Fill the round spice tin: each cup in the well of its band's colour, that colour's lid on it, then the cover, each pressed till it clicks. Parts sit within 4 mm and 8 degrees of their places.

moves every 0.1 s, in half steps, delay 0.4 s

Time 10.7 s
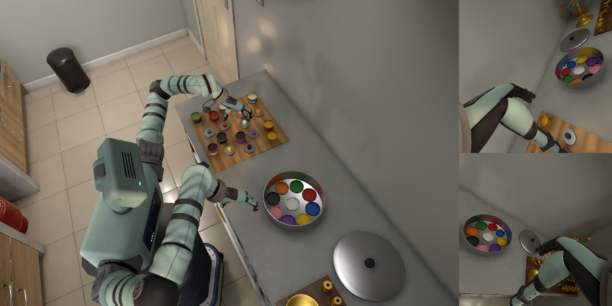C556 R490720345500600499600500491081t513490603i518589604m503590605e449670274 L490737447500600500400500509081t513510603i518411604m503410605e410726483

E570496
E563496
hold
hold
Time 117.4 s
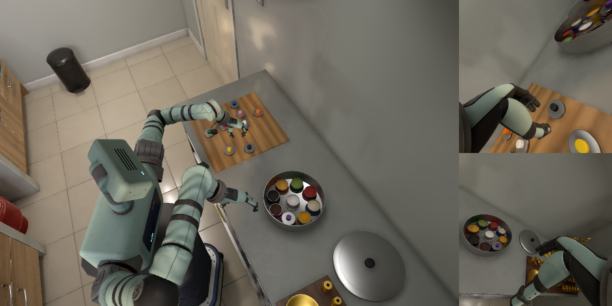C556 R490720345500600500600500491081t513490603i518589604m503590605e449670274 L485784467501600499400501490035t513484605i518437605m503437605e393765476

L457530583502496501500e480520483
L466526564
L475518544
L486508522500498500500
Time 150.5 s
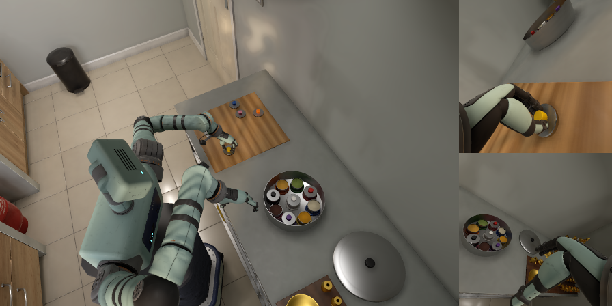C556 R490720345500600499600500491081t513490603i518589604m503590605e449670274 L476805459500600500401500517016t513477605i518450606m504449605e381767471

Lm500502499
Li500508497
Lt501489497m500503498
hold
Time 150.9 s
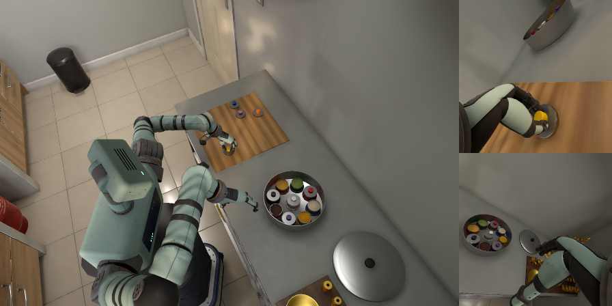C556 R490720345500600499600500491081t513490603i518589604m503590605e449670274 L476805459500600500401500517014t513477604i518451606m503450605e381767471

L498494499
L498480499e502496504
L500460497e505484511
L504434491e513464522
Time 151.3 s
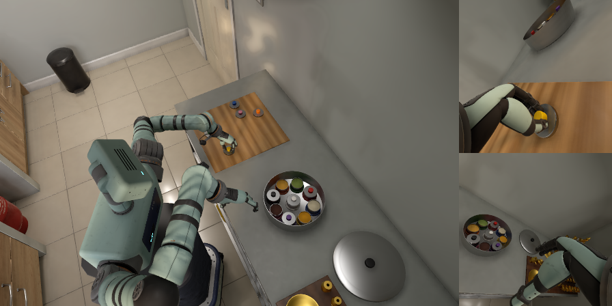C556 R490720345500600499600500491081t513490603i518589604m503590605e449670274 L476805459500600500401500517013t513476605i519451605m503449605e381767471

L510416483500502500500e525450530
L527420463
L545436441500502500500t502487496i498510497m501504499
L556460427t502486496
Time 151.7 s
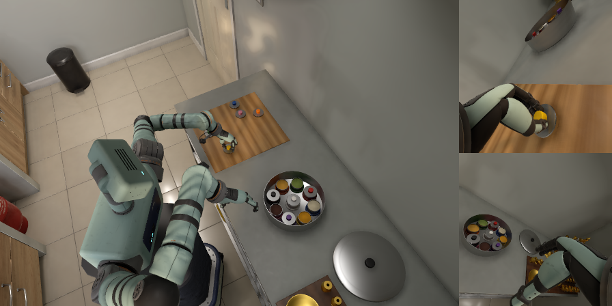C556 R490720345500600499600500491081t513490603i518589604m503590605e449670274 L476799459500600500401500517013t513476605i519451605m503449605e382762474

L562484419498502499500i499511496
L564494416e606462511
L563496417500504497500e613466498
L563496417e611476490
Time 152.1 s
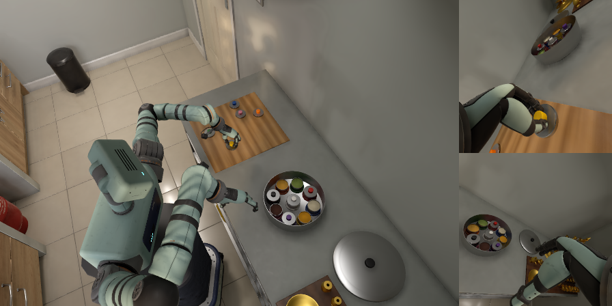C556 R490720345500600499600500491081t513490603i518589604m503590605e449670274 L486784447499600500402499518013t513476604i518451606m504449605e397751481

L563498420498502499500e611506477
L565498418e610538464
L564498416498504499500e607556452
L564498413e602558441
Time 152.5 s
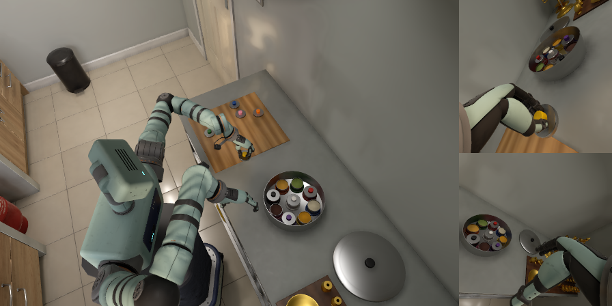C556 R490720345500600499600500491081t513490603i518589604m503590605e449670274 L501783429500600500402500520013t513476604i519452606m504449605e422742482

L564496413500504497500e597550432
L564496413
L562498412500504500500
L564500413
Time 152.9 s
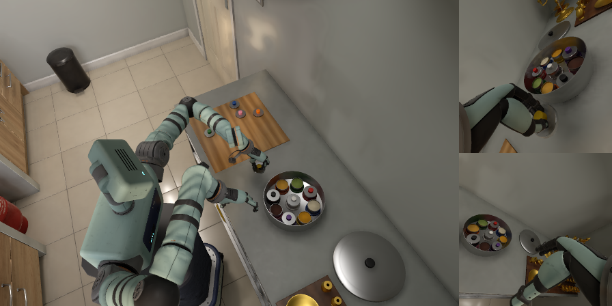C556 R490720345500600499600500491081t513490603i518589604m503590605e449670274 L514783414499600500402499521013t513476604i519452606m504449605e445752472

L564498413500504497500
L564498413
L561498413500504497500
L560498415
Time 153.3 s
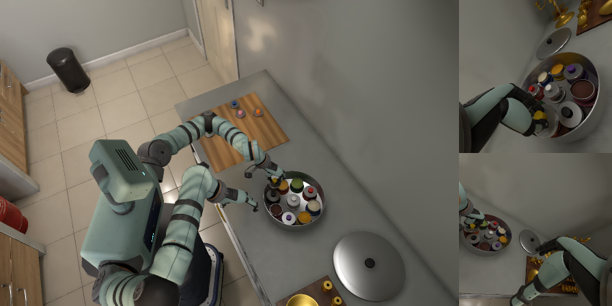C556 R490720345500600499600500491081t513490603i518589604m503590605e449670274 L528783396499600500403499523013t513476604i519452606m504449605e464758456

L556500420
L543500435501504498500
L529498454
L513498475
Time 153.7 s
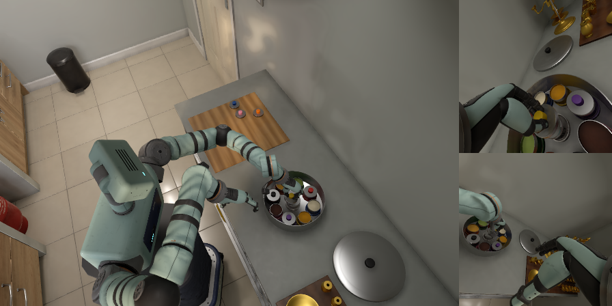C556 R490720345500600499600500491081t513490603i518589604m503590605e449670274 L543784378499600500403499525013t513476604i519452606m504449605e476758437

hold
Lt503486496
L497496498498500499500
L497498498
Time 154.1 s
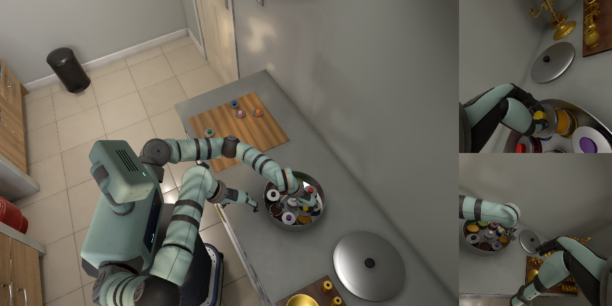C556 R490720345500600500600500491081t513490603i518589604m503590605e449670274 L553784366499600501403499526013t513476604i519452606m504449605e481757426

L497512498
L496526499
L496538499
L497542500
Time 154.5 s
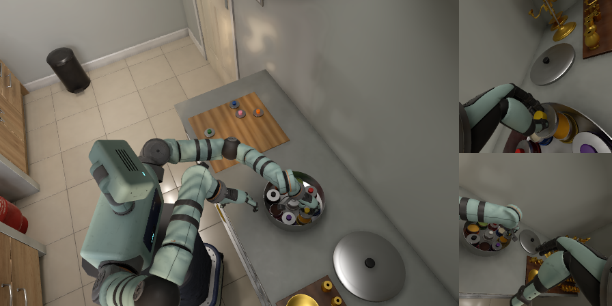C556 R490720345500600500600500491081t513490603i518589604m503590605e449670274 L553784366500600500403500526013t513476604i519452606m504449605e481757426

L497534500
L496522499
L497512498
L498508499
